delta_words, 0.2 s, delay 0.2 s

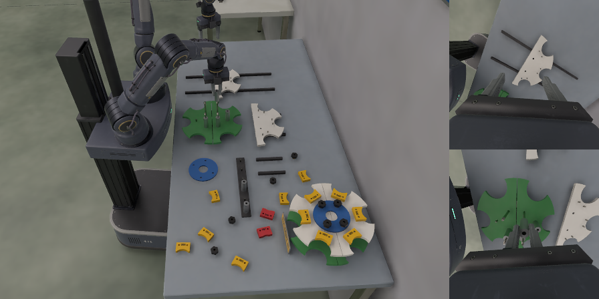R -49 1024 1288, 0 100 0, 98 0 20, 19. L -88 944 1621, 0 100 0, 88 0 48, 81. Base. Camera 2036, -1 74 67, 100 1 0

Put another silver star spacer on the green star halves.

R down 10 close 11 L right 0 B500500500
